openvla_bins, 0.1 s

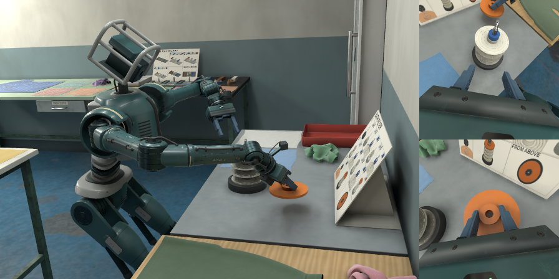R 261 150 1487, 62 52 59, 56 22 -80, 43. L 77 -29 1789, 33 85 -41, -91 18 -37, 62. Base. Camera 712, -6 -95 -31

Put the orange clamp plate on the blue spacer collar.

124 113 129 128 128 128 91 128 128 128 128 128 128 143 128 128 128
